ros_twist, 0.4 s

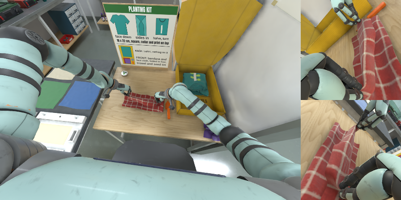R 449 0 850, 6 3 -100, 36 93 5, 0, tips 12 34 105, 19 42 106, 3 43 105. L 472 214 860, 6 -3 -100, -36 93 -5, 0, tips 12 -32 105, 18 -43 106, 4 -41 105. Base. Head 7 55. Camera 89 9 1442, 52 7 -85, 12 -99 -1

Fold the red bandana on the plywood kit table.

right_twist: {linear: {x: 0.051, y: -0.007, z: -0.048}, angular: {x: -0.01, y: -0.01, z: 0.20}}
right_gripper: {position: 0.000}
right_thumb: {thumb_x: 0.000, thumb_y: 0.000, thumb_z: 0.000}
right_index: {index_x: 0.000, index_y: 0.000, index_z: 0.000}
right_middle: {middle_x: 0.000, middle_y: 0.000, middle_z: 0.000}
left_twist: {linear: {x: 0.055, y: -0.009, z: -0.059}, angular: {x: 0.03, y: -0.02, z: -0.21}}
left_gripper: {position: 0.000}
left_thumb: {thumb_x: 0.000, thumb_y: 0.000, thumb_z: 0.000}
left_index: {index_x: 0.000, index_y: 0.000, index_z: 0.000}
left_middle: {middle_x: 0.000, middle_y: 0.000, middle_z: 0.000}
cmd_vel: {linear: {x: 0.000, y: 0.000}, angular: {z: 0.000}}
head: {pan: 0.00, tilt: 0.00}
